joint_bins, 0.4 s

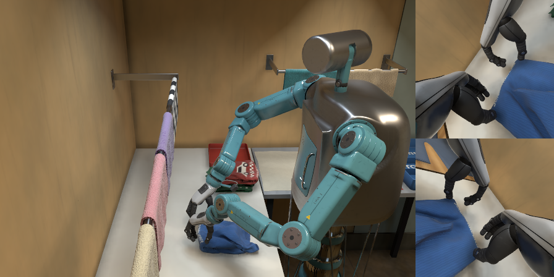R joints 65 22 -99 86 27 -47 64, 489 -35 57, 0 0 -100, 90 44 0, 33, tips 15 23 124, 21 71 125, 4 71 125. L joints 37 26 -60 91 21 -56 34, 488 91 57, 0 0 -100, -92 40 0, 33, tips 15 -23 124, 21 -71 126, 4 -71 126. Torso joints 389. Base. Camera 453 1142 986, 1 -89 -45, -100 -1 0

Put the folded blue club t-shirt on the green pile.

126 126 128 123 128 131 127 88 128 128 128 128 128 128 128 128 128 127 126 128 123 127 132 127 88 128 128 128 128 128 128 128 128 128 128 128 128 128
